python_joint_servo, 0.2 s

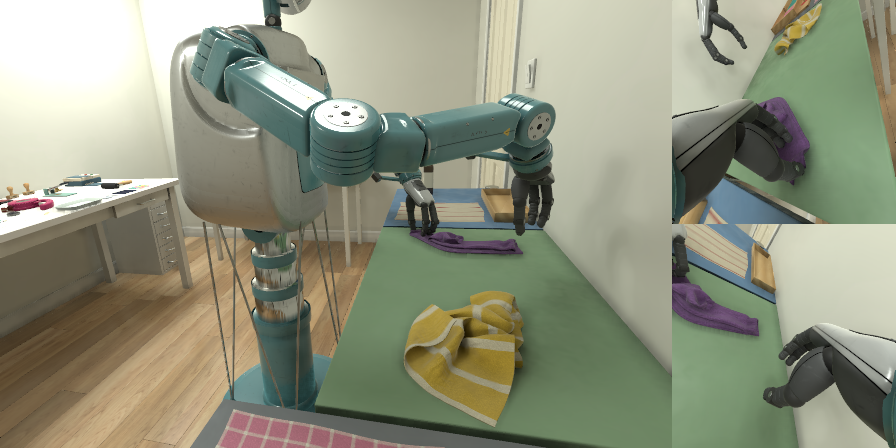R joints 65 31 -57 74 75 -61 -26, 594 -150 902, 0 0 -100, 57 82 0, 50, tips 15 14 124, 21 79 125, 4 80 125. L joints 17 35 -40 116 36 -60 -3, 392 108 796, 2 -3 -100, -64 76 -4, 35, tips 15 -16 125, 21 -65 126, 4 -66 125. Torso joints 317. Base. Camera 413 -872 1132, -24 92 -30, 97 24 -6
right.servo_j([1.129, 0.543, -0.994, 1.283, 1.307, -1.065, -0.445])
right.gripper.move(0.050)
right.move_thumb(0.015, 0.014, 0.124)
right.move_index(0.021, 0.079, 0.125)
right.move_middle(0.004, 0.080, 0.125)
left.servo_j([0.304, 0.607, -0.698, 2.029, 0.621, -1.051, -0.049])
left.gripper.move(0.035)
left.move_thumb(0.015, -0.016, 0.125)
left.move_index(0.021, -0.065, 0.126)
left.move_middle(0.004, -0.066, 0.125)
torso.move(0.317)
base.move(0.000, 0.000, 0.000)

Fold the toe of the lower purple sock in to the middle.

right.servo_j([1.130, 0.542, -0.994, 1.280, 1.308, -1.065, -0.447])
right.move_thumb(0.015, 0.014, 0.125)
left.servo_j([0.295, 0.605, -0.698, 2.017, 0.620, -1.020, -0.059])
left.gripper.move(0.023)
left.move_thumb(0.015, -0.023, 0.125)
left.move_index(0.021, -0.059, 0.126)
left.move_middle(0.004, -0.062, 0.125)
